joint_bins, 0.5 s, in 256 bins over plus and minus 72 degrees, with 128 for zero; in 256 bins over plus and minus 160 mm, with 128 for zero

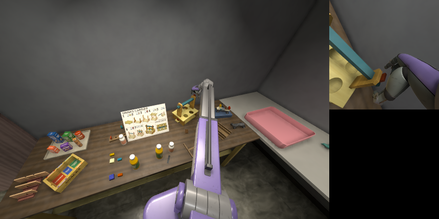R joints 35 93 289 28 -60 -67, 809 -431 259, 13 -23 -96, 93 35 4, 45, tips 15 4 122, 15 91 122, 7 36 86, -8 31 78, -18 32 71. Torso joints 691. Base. Camera 36 143 897, 70 -23 -67, -31 -95 0

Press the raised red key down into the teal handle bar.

129 128 140 132 120 131 124 128 128 128 128 128 128 128 128 128 128 128 128 128 128 128 128 128 128 128
